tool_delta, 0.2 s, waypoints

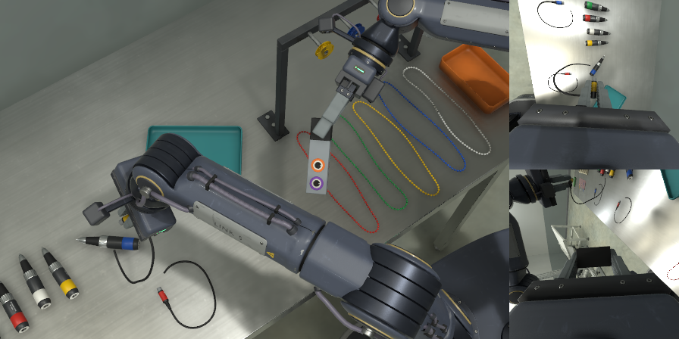R 97 881 524, -54 50 -68, 14 85 51, 55. L -212 916 388, -41 91 9, -43 -27 86, 11. Camera 2075, -1 89 46, 100 1 0

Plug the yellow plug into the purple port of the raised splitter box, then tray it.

R498498494501500491490 L463486447487480513490
